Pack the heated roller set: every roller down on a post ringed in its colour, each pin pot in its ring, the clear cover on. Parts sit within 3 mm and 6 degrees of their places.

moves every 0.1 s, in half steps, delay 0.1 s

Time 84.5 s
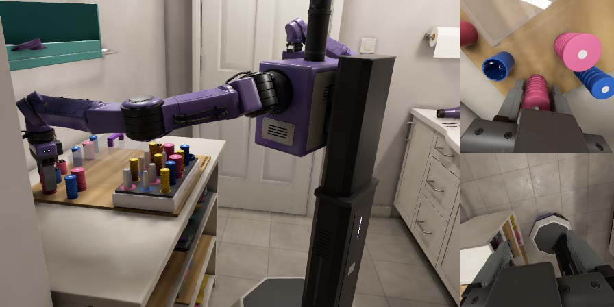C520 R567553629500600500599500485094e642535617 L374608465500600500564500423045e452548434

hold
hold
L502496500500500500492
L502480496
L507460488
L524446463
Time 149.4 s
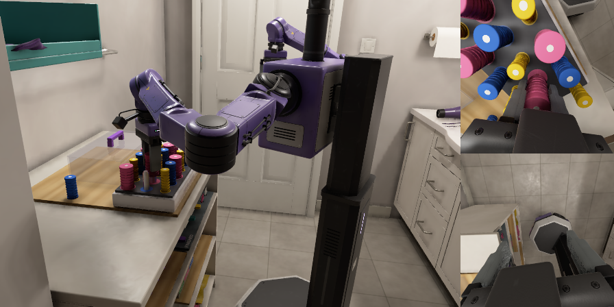C520 R547553627500600500600500501094e623534627 L448593464500600500558500419035e492549394

L500524500
L500514500
L500506500500500500510
L500502500500500500506
hold
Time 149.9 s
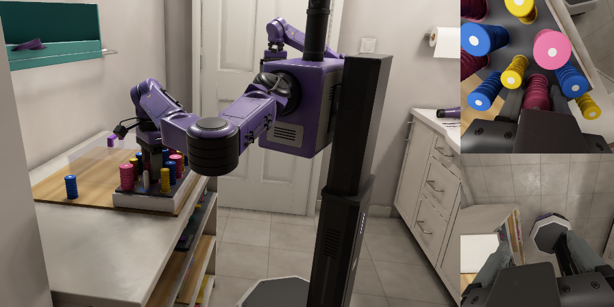C520 R547553627500600500600500501094e623534627 L448597464500600500558500419044e493550393

hold
L500496500
L502480500
L502458500500502500500
L498434498500506500500
L486418491500510500500
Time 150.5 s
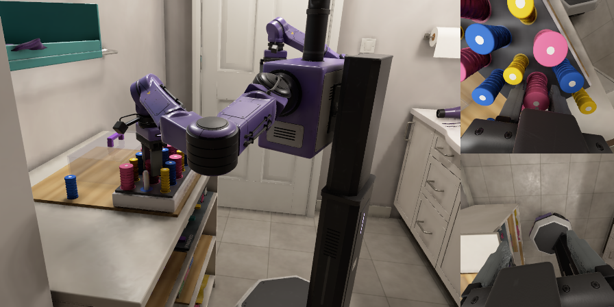C520 R547553627500600500600500501094e623534627 L448593464500600500558500419041e493549393

L465426470500506500500
L444446447500500500497
L421474424500492500500
L408496412500490500500
L404516417498490500500
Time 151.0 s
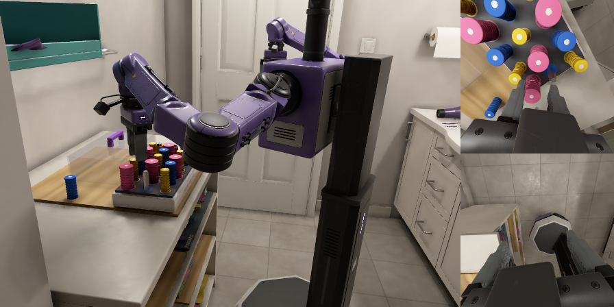C520 R547553627500600500600500501094e623534627 L439581456500600500557501418038e492548394

L405532433498492500500
L409546468498492500500
L410554500
L403552527500494502500
L390542543
